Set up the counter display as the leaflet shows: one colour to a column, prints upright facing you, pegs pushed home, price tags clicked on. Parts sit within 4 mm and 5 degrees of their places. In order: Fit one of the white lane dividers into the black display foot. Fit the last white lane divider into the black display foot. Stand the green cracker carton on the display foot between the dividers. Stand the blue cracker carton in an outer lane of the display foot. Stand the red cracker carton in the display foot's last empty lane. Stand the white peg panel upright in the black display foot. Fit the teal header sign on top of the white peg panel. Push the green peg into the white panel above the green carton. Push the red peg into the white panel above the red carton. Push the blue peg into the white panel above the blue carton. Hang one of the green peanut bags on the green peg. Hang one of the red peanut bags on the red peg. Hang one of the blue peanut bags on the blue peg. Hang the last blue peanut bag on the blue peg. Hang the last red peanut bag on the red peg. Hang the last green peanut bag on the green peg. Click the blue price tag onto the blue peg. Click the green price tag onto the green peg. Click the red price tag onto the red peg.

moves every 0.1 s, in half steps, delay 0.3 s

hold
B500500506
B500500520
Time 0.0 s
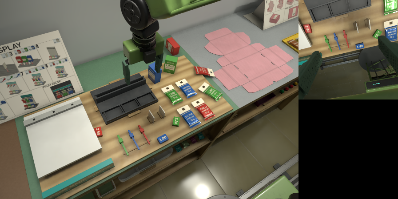C555 R501628363500600500587500549104e576504300

B500500533
B500500536
B500500526
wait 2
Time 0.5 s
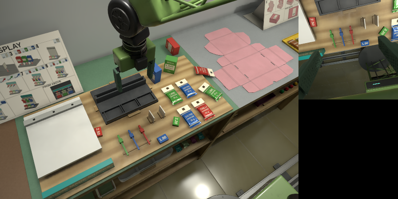C555 R492628352500600500583500556104e572504295

hold
hold
hold
R506512501500500500460
R513526504500502500460
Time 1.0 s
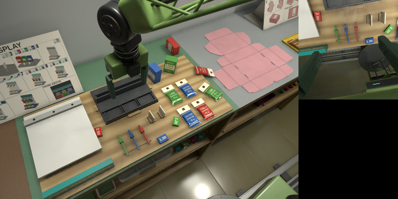C555 R490628350500600500582500558104e571504294

R523548506500502500460
R532568508500504500460
R536582510500504500460
R541586511500504500460
R543586510500504500469
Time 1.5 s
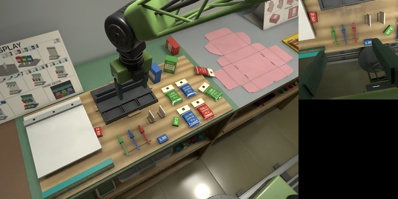C555 R495638351500600500583500556067e569505297

R543588510500504500500
R543588510500506500500
R543586510
R539582511502504500500
R536574510502504500500
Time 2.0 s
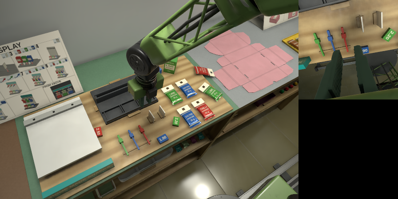C555 R507665354500600500585500552022e563510307

R525554505500504500500
R517534503
R509514502
hold
hold
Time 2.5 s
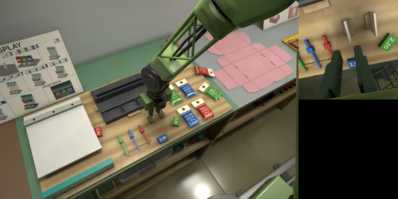C555 R514680356500600500587500550022e557516318

hold
R495516507
R492532514
R491546516
R490548514
R490546512
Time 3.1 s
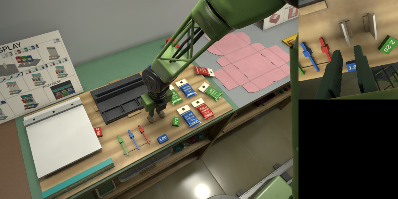C555 R513685358500600500587500550022e555519321

R496540509
R497526507
R499516504
R500506500
R500502500
